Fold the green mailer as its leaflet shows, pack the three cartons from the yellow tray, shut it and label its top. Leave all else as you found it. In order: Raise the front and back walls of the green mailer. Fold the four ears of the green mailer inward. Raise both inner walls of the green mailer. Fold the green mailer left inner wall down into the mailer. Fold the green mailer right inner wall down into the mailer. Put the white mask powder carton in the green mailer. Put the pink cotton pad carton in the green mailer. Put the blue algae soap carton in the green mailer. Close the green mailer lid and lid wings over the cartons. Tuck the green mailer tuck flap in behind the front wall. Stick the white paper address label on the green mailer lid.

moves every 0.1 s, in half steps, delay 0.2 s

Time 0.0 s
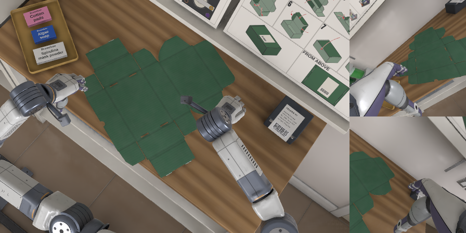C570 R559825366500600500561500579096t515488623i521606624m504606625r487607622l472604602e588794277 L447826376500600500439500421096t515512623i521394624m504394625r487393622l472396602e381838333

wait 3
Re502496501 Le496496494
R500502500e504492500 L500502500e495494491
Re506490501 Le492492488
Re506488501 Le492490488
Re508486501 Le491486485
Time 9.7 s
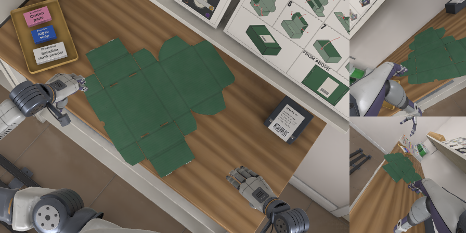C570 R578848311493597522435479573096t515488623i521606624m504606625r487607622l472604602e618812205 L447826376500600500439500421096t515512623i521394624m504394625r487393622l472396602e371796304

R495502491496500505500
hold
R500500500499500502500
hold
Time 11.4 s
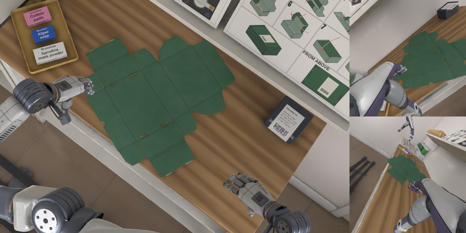C570 R576849308486598516437479575096t515488623i521606624m504606625r487607622l472604602e618812205 L452834377507600494430500428096t515512623i521394624m504394625r487393622l472396602e375806308

L548532502494522489500e529546524
L556532501497524488500e533542530
L563532502497528488500e535540535
L568530500498530486500e540540538
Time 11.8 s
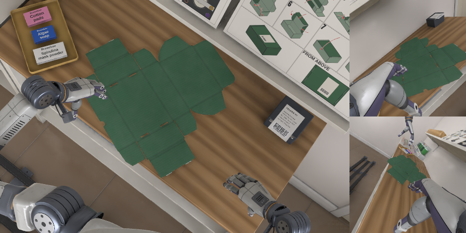C570 R576849308486598516437479575096t515488623i521606624m504606625r487607622l472604602e618812205 L461840377513598488420503439096t515512623i521394624m504394625r487393622l472396602e381815314

L571526499499530487500e544538539
L576522497501532487500e546534543
L579520496503534488500e549530546
L581516495503534488500e550524549
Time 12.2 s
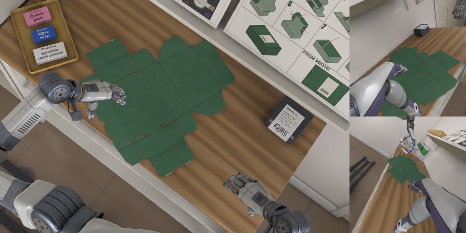C570 R576849308486598516437479575096t515488623i521606624m504606625r487607622l472604602e618812205 L476846377519597483410510458096t515512623i521394624m504394625r487393622l472396602e390823322

L579512494505534489500
L578508493507534490500
L576506493509534491500e550506549
L572504491510534493500e548496550
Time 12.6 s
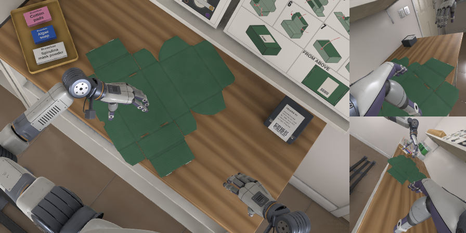C570 R576849308486598516437479575096t515488623i521606624m504606625r487607622l472604602e618812205 L493849376521596481403518482096t515512623i521394624m504394625r487393622l472396602e401827333

L567502493511532494500e547492547
L562500495511530494500e546492543
L554498496511528496500e543488541
L550498496511526496500e539484540
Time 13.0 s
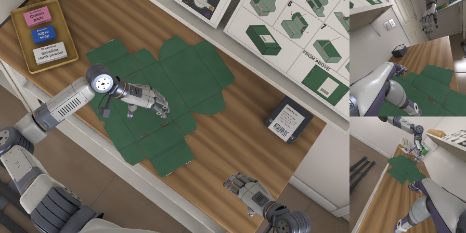C570 R576849308486598516437479575096t515488623i521606624m504606625r487607622l472604602e618812205 L508850375521596482403523508096t515512623i521394624m504394625r487393622l472396602e411826343

L544498496510524498500e536482536
L537496497510522498500e533482530
L530496501510520498500e530482527
L526496501509516500500e524484524
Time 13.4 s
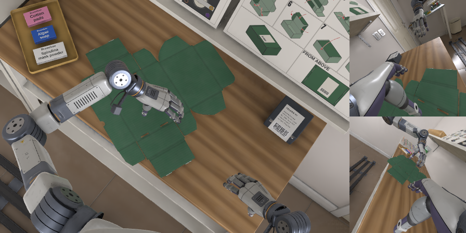C570 R576849308486598516437479575096t515488623i521606624m504606625r487607622l472604602e618812205 L518850374520597486407523527096t515512623i521394624m504394625r487393622l472396602e419822350

L522498501509512500500e520484520
L517498501507510499500e515486516
L512498503504508500500e512490512
L506498501502506501500e507494508
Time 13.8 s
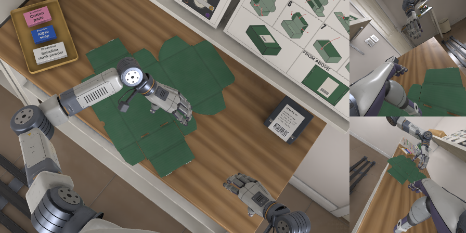C570 R576849308486598516437479575096t515488623i521606624m504606625r487607622l472604602e618812205 L523849374519598490411522539096t515512623i521394624m504394625r487393622l472396602e423819355

hold
L502500501
hold
L500500500
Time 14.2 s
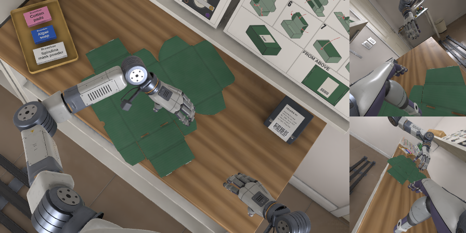C570 R576849308486598516437479575096t515488623i521606624m504606625r487607622l472604602e618812205 L524849374518598490412521543096t515512623i521394624m504394625r487393622l472396602e424818356

hold
B500502500
B500510500
B500522501
L496502505501500498500 B499534501
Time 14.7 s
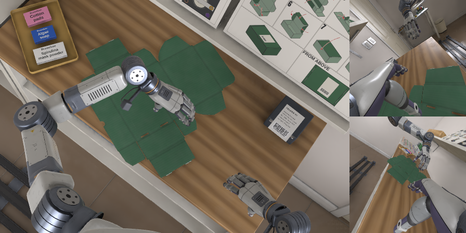C570 R576849308486598516437479575096t515488623i521606624m504606625r487607622l472604602e617812206 L524849375518598491412521543096t515512623i521394624m504394625r487393622l472396602e423818357

B499545501
B500553501
L497500501 B500561502
B499565502
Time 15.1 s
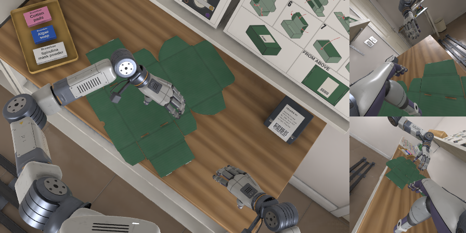C570 R563849317486598516437479574096t515488623i521606624m504606625r487607622l472604602e603812217 L511849384519598491412521542096t515512623i521394624m504394625r487393622l472396602e409818367

B499567502
B500566502
B500564502
B500559502
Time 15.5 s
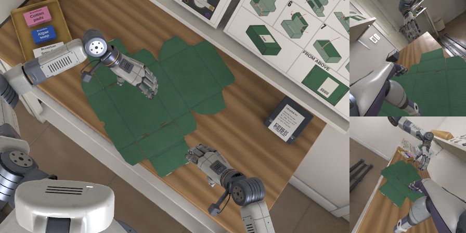C570 R540849335486598516436479574096t515488623i521606624m504606625r487607622l472604602e581812234 L488849401519598491412521542096t515512623i521394624m504394625r487393622l472396602e385818383

B500552502
B500542501
B500531501
B500520500
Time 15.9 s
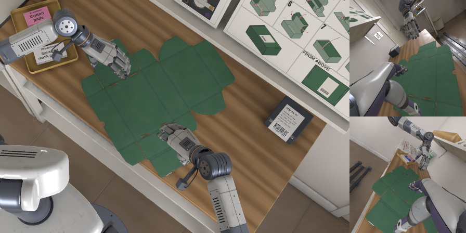C570 R521849350486598515436479574096t515488623i521606624m504606625r487607622l472604602e563812249 L468849416519598491411521541096t515512623i521394624m504394625r487393622l472396602e367818397

hold
hold
hold
hold
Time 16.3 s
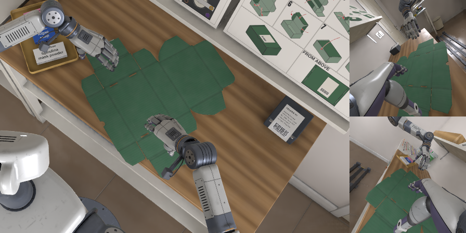C570 R515849355486598515436479574096t515488623i521606624m504606625r487607622l472604602e559812252 L462849421519598491411521541096t515512623i521394624m504394625r487393622l472396602e363819400

hold
hold
R520528529 L501542503
R543556555 L505584502
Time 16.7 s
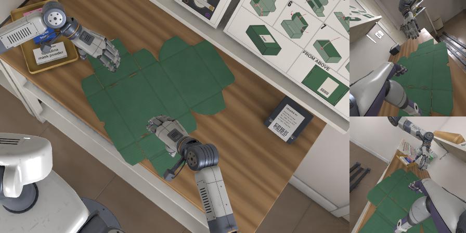C570 R516849354486598516436479574096t515488623i521606624m504606625r487607622l472604602e559812252 L463849420519598491411521541096t515512623i521394624m504394625r487393622l472396602e363819400

R552572570 L508606501
R551570571 L506596505
R548566568 L503574503
R544562562 L500552500
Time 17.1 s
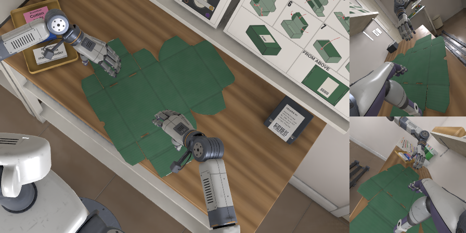C570 R524860365485598515436479574096t515488623i521606624m504606625r487607622l472604602e556819263 L464865420519598491411521541096t515512623i521394624m504394625r487393622l472396602e365825396

R533552543 L503534499
R519542526 L503526499
R508532512 L503514499
R500526504 L499512497
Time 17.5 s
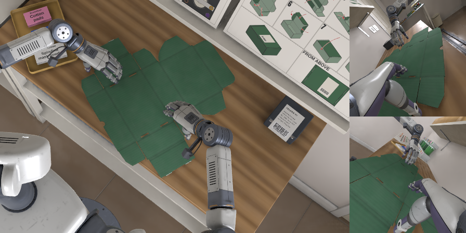C570 R531872376485598515436479574096t515488623i521606624m504606625r487607622l472604602e552824273 L464875421519598491411521541096t515512623i521394624m504394625r487393622l472396602e367828395

R499516502 L498510499
R500510500 Lt500498501
Lt501498501
R500510500500500500500
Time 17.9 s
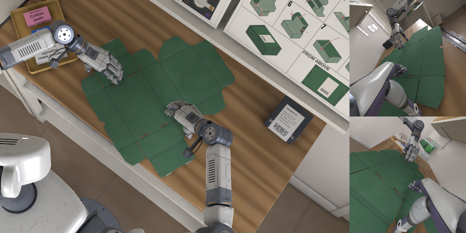C570 R532875377486598516436479574096t515487623i521606624m504606625r487607622l472604602e552825274 L465876420518598492411520541096t514513623i521394624m504394625r487393622l472396602e368828395

hold
hold
R497502501t500502501 L504504502
R493498501 L509498500t502498501
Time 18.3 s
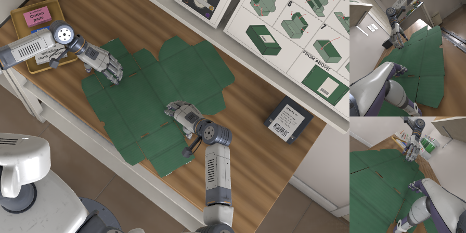C570 R532876377487598515436480574096t515487623i521606624m504606625r487607622l472604602e552825274 L465876420518598492411520542096t514513623i521394624m504394625r487393622l472396602e368828395

R488496503 L514496498
R485498504 L515498491
R497498501 L504500471
R513498499t501501500 L494500451t500499500
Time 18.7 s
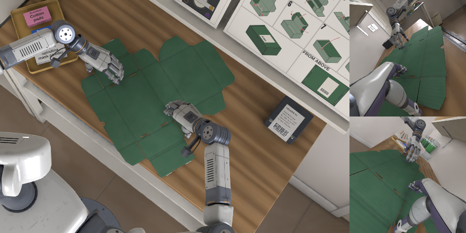C570 R530875378487598515436480574096t515488623i521606624m504606625r487607622l472604602e552825274 L466875420518598492411520541096t516512623i521394624m504394625r487393622l472396602e369829395

R524500500 L487500437
R524500500 L488500435e462494487
R523500502 L489500436t500498501
R521500503 L489500436
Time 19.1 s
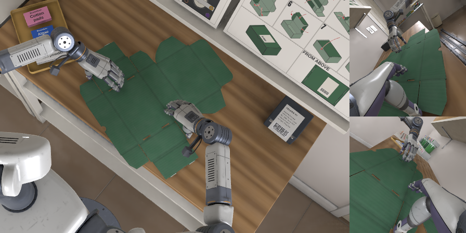C570 R533875378487598515436480574096t515488623i521606624m504606625r487607622l472604602e552825274 L465875410519598492411521541096t515513623i521394624m504394625r487393622l472396602e362829392

R518500504 L492500435
R518500504 L493500433
R518500504e504492506 L495502434
R516500503 L493502438
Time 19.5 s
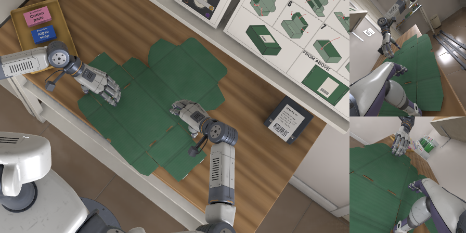C570 R537875378487598515436480574096t515488623i521606624m504606625r487607622l472604602e552825275 L463875397519598492411521541096t515512623i521394624m504394625r487393622l472396602e356828389

R518500504 L490500458
R516492503 L486492483
R516458503t500499500 L486458498t501499500
R513430501 L488430501t500501500
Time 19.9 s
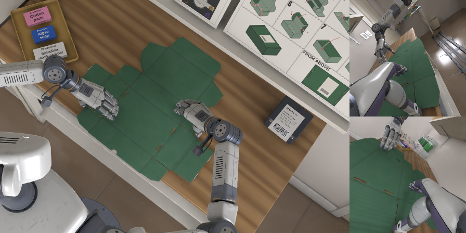C570 R541875379486598516436479574096t516489623i521606624m504606625r487607622l472604602e553823276 L461875386519598492411521541096t515511623i521394624m504394625r487393622l472396602e352827387

R506442501 L494442499
hold
Lt500501500
hold
